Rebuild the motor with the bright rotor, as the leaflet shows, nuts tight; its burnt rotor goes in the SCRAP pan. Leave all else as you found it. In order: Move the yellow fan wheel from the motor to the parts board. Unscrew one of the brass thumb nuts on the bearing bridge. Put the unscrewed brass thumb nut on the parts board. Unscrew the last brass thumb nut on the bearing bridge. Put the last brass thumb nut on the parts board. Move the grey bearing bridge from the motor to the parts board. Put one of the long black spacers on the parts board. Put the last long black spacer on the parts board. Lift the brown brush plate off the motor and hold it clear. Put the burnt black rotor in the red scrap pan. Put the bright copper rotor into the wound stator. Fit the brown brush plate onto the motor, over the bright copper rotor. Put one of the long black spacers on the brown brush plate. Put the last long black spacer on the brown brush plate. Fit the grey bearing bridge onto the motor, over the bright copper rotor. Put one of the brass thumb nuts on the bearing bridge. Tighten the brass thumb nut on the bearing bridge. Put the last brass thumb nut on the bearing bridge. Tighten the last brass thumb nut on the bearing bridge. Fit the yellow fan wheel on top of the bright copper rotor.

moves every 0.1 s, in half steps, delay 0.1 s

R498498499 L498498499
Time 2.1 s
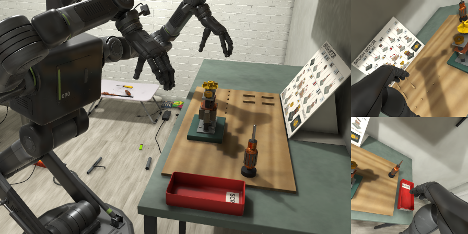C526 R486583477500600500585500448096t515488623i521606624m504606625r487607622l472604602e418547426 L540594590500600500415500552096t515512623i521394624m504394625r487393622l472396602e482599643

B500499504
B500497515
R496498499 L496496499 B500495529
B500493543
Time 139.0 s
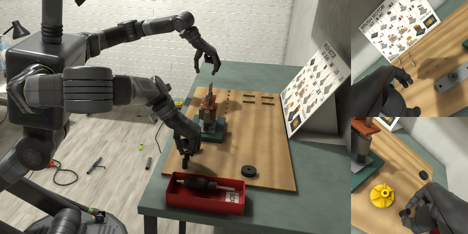C526 R511641475500600500598500480005t515532624i516560626m506544574r491540566l479539560e456565411 L534617600500600500402500520050t515486624i523420626m506421625r490459566l478461559e447587649

Rt500506498i500494498m500500499r499500499l500500498
Rt500510497i501490496m500500497r499500497
Rt501511497i502490497l501500497
Rt501511497i502490497m500500497r500500497
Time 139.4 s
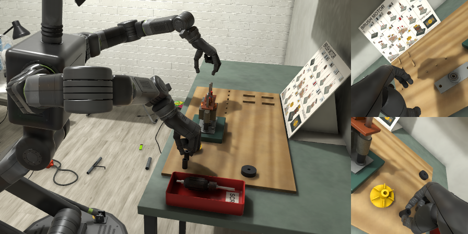C526 R511641475500600500598500480003t515533624i516559625m506544573r490540565l479539559e456565411 L534617600500600500402500520050t515486624i523420626m506421625r490459566l478461559e447587649

Rm500500497r500500497l501501497
Rm500500497
Rm500500497r500500497l500500498
R498496499m500500497r500501497l500500498
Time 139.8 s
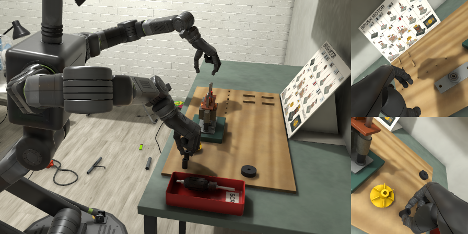C526 R511641475500600500598500480003t515533624i516559625m506544569r490540561l479540555e456565411 L534617600500600500402500520050t515486624i523420626m506421625r490459566l478461559e447587649

R499482502
R501464503m500500497r500501497l500501498
R504440515
R509422530m500500497r500501498l500501498
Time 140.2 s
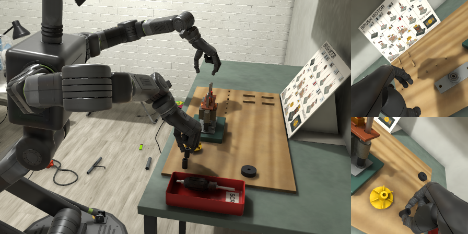C526 R511636476500600500598500480003t515533624i516559625m506544565r490541558l478541553e456562412 L534617600500600500402500520050t515486624i523420626m506421625r490459566l478461559e447587649

R513412545
R517408553
R519406557e513448552
R518408556
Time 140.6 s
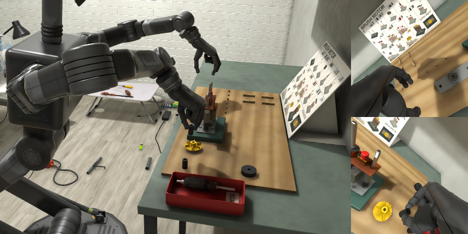C526 R514620484500600500598500480003t515533624i516559625m506544563r490542556l478541551e457555418 L534617600500600500402500520050t515486624i523420626m506421625r490459566l478461559e447587649

R518408556 L497498498
R518410558
R523420566t502510497m500501499r500501499
R526436576
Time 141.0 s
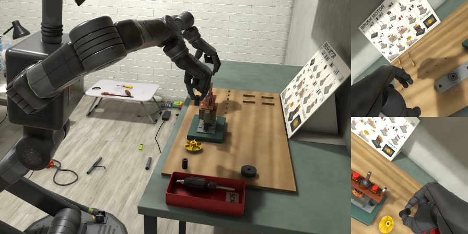C526 R519601497500600500598500480003t515533624i516559625m506544563r490542556l478541551e460546430 L534618600500600500402500520050t515486624i523420626m506421625r490459566l478461559e447587649

R530458588e525478592
R531476596
R534490600
R535500598
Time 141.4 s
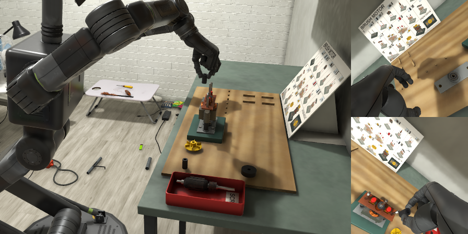C526 R527591518499600500598501480003t516534624i516559625m506545562r490543556l478541551e467541454 L534618600500600500402500520050t515486624i523420626m506421625r490459566l478461559e447587649

R530512588501498498500
R524524572
R514532541
R504532512
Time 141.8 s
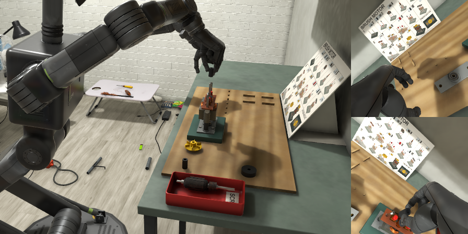C526 R533594535499600500598501481003t516534624i516559625m506545562r490543556l478541551e471545468 L534618600500600500402500520050t515486624i523420626m506421625r490459566l478461559e447587649

R498518496
R496506495
hold
R498498499
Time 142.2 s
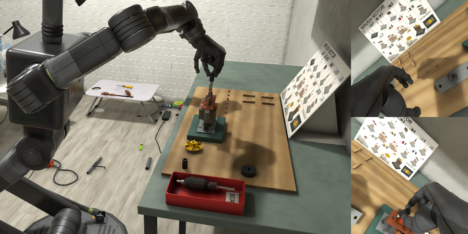C526 R533598536500600500598500481003t516534624i516559625m506545562r490543556l478541551e472547469 L534617600500600500402500520050t515486624i523420626m506421625r490459566l478461559e447587649

hold
R497498498499502497500
R495500497497502493500
R495504497
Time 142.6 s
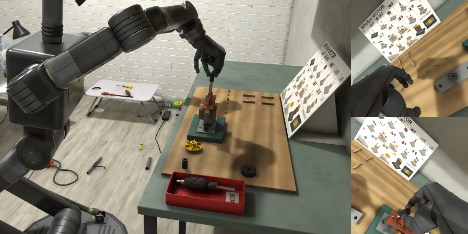C526 R533598536500600500598500480003t516534624i516559625m506545562r490543556l478541551e472547470 L534618600500600500402500520050t515486624i523420626m506421625r490459566l478461559e447587649

R498508496
R498510496
hold
hold
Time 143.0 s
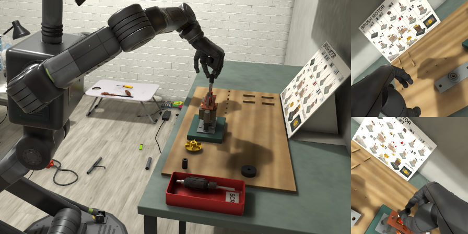C526 R533600536503600499598497480003t517534624i516559625m506545562r490543556l478541551e472547469 L534617600500600500402500520050t515486624i523420626m506421625r490459566l478461559e447587649

hold
hold
hold
R498512499
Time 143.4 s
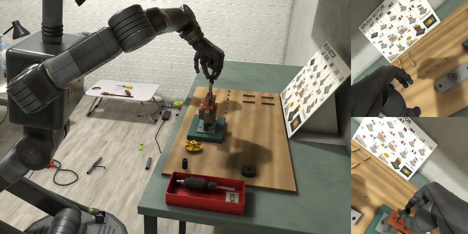C526 R533600536503600499598497480003t517534624i516559625m506545562r490543556l478541551e472547469 L534618600500600500402500520050t515486624i523420626m506421625r490459566l478461559e447587649

R498528499
R498542499
R498546499500500500500
R497538498
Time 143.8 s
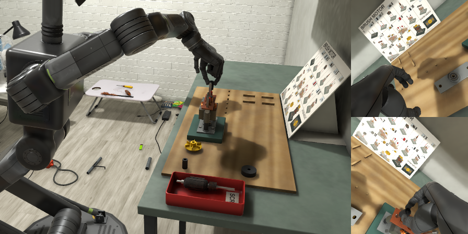C526 R533607536503600499598497480003t516534624i516559625m506545562r490543556l478541551e474549469 L534618600500600500402500520050t515486624i523420626m506421625r490459566l478461559e447587649

R497524498t500507498i501492497
Rt500502499i500497499
Rt500499500i500501500
R498498499t500499500i500501500
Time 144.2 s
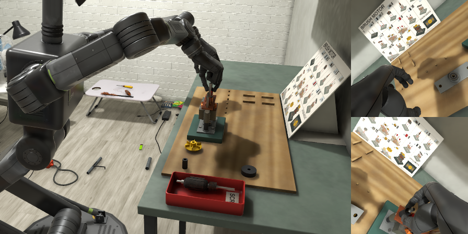C526 R533612536502600499598497480004t516533624i516559625m506545562r490543556l478541551e475551469 L534618600500600500402500520050t515486624i523420626m506421625r490459566l478461559e447587649

Rt500498500i500502500
Rt500498500i500502500
Rt500494500i500507500m500500502r500499501l500499501
Ri499507500r500499502l501498503
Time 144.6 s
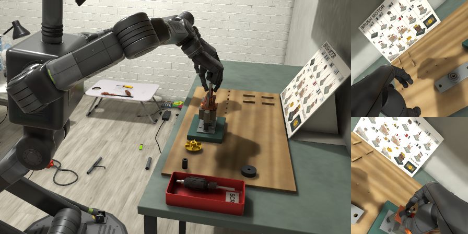C526 R533612536502600499598497480009t516529624i516563626m506545563r490542556l478541551e475551469 L534618600500600500402500520050t515486624i523420626m506421625r490459566l478461559e447587649

Rm500499507r500498506l501498505
Rt499498500m500500506r500499504
hold
Rm500499505r500500502l500500502
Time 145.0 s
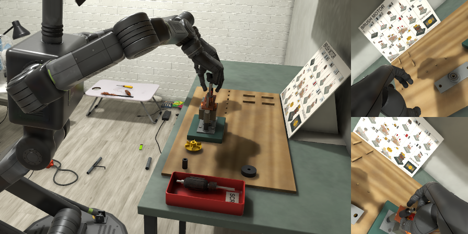C526 R533612536502600499598497480016t515525624i515569626m506545569r490541561l479539556e475551469 L534618600500600500402500520050t515486624i523420626m506421625r490459566l478461559e447587649

hold
Rm500499504r500500502l500500502
Rr500500502
R498494496l500500502
R498482496r500500502
